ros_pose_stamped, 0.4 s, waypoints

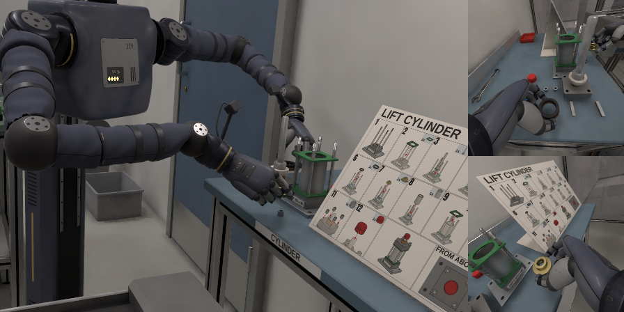R 577 21 64, 20 76 -61, 97 -25 0, 24, tips 15 20 125, 16 72 125, 6 45 63, -10 43 56, -22 41 51. L 454 305 41, -9 -49 -87, -98 17 0, 27, tips 15 -19 125, 15 -76 125, 6 -45 64, -10 -41 58, -22 -41 53. Base. Camera 1055 -956 427, -51 82 -26, 84 54 9
right_pose: {position: {x: 0.5775, y: 0.0205, z: 0.0641}, orientation: {x: -0.711, y: -0.549, z: -0.347, w: 0.269}}
right_gripper: {position: 0.0237}
right_thumb: {thumb_x: 0.0154, thumb_y: 0.0196, thumb_z: 0.1245}
right_index: {index_x: 0.0158, index_y: 0.0719, index_z: 0.1253}
right_middle: {middle_x: 0.0061, middle_y: 0.0446, middle_z: 0.0627}
right_ring: {ring_x: -0.0104, ring_y: 0.0428, ring_z: 0.0558}
right_little: {little_x: -0.0219, little_y: 0.0415, little_z: 0.0506}
left_pose: {position: {x: 0.4539, y: 0.3052, z: 0.0411}, orientation: {x: 0.621, y: -0.739, z: 0.166, w: 0.199}}
left_gripper: {position: 0.0268}
left_thumb: {thumb_x: 0.0152, thumb_y: -0.0186, thumb_z: 0.1246}
left_index: {index_x: 0.0152, index_y: -0.0760, index_z: 0.1254}
left_middle: {middle_x: 0.0061, middle_y: -0.0448, middle_z: 0.0644}
left_ring: {ring_x: -0.0099, ring_y: -0.0414, ring_z: 0.0577}
left_little: {little_x: -0.0218, little_y: -0.0412, little_z: 0.0525}
base: {forward: 0.0000, left: 0.0000, turn_left: 0.000}

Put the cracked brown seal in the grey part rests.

right_pose: {position: {x: 0.5772, y: 0.0206, z: 0.0645}, orientation: {x: -0.711, y: -0.549, z: -0.347, w: 0.269}}
right_gripper: {position: 0.0082}
right_thumb: {thumb_x: 0.0170, thumb_y: 0.0327, thumb_z: 0.1224}
right_index: {index_x: 0.0168, index_y: 0.0591, index_z: 0.1226}
right_middle: {middle_x: 0.0061, middle_y: 0.0447, middle_z: 0.0627}
right_ring: {ring_x: -0.0106, ring_y: 0.0431, ring_z: 0.0556}
right_little: {little_x: -0.0215, little_y: 0.0415, little_z: 0.0505}
left_pose: {position: {x: 0.4535, y: 0.3049, z: 0.0137}, orientation: {x: 0.622, y: -0.739, z: 0.166, w: 0.197}}
left_gripper: {position: 0.0118}
left_thumb: {thumb_x: 0.0160, thumb_y: -0.0257, thumb_z: 0.1237}
left_index: {index_x: 0.0159, index_y: -0.0684, index_z: 0.1246}
left_middle: {middle_x: 0.0061, middle_y: -0.0448, middle_z: 0.0645}
left_ring: {ring_x: -0.0104, ring_y: -0.0410, ring_z: 0.0584}
left_little: {little_x: -0.0211, little_y: -0.0404, little_z: 0.0530}
base: {forward: -0.0001, left: 0.0000, turn_left: 0.000}
